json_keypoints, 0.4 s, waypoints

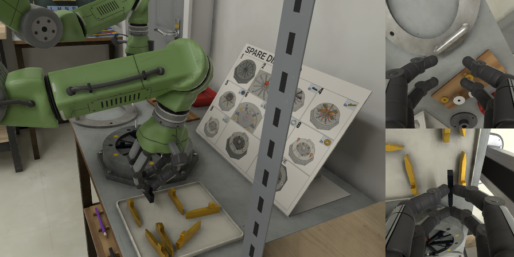R 368 -131 75, -21 19 -96, -97 -16 18, 2, tips 19 -7 146, 18 11 146, -18 5 145, -18 -5 145. L 437 370 110, 0 0 -100, 52 85 0, 34, tips 18 25 147, 18 -25 147, -18 -25 147, -18 25 147. Base. Camera 257 -685 472, 30 84 -44, 95 -31 6
{"right": {"points": [393.1, -152.9, 189.8, 378.7, -128.9, 72.6, 357.7, -132.4, 76.5], "thumb": [18.7, -7.0, 146.2], "index": [18.4, 10.6, 146.1], "middle": [-18.4, 5.2, 145.0], "ring": [-18.4, -4.5, 145.2]}, "left": {"points": [437.4, 370.4, 229.8, 451.1, 393.5, 109.7, 423.1, 347.4, 109.8], "thumb": [18.1, 25.1, 146.8], "index": [18.4, -24.8, 146.7], "middle": [-18.4, -25.0, 146.7], "ring": [-18.4, 24.7, 146.7]}, "base": [0.0, 0.0, 0.000]}

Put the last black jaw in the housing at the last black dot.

{"right": {"points": [426.0, -47.6, 228.5, 419.2, -14.9, 112.8, 400.4, -21.8, 113.7], "thumb": [18.6, 14.7, 133.6], "index": [18.4, -21.1, 127.3], "middle": [-18.4, -22.9, 126.9], "ring": [-18.4, 23.8, 126.8]}, "left": {"points": [437.8, 371.0, 229.4, 451.4, 393.9, 109.3, 423.5, 348.0, 109.4], "thumb": [18.1, 25.2, 146.8], "index": [18.4, -24.9, 147.0], "middle": [-18.4, -25.7, 146.4], "ring": [-18.4, 24.6, 146.4]}, "base": [0.2, 0.1, 0.000]}
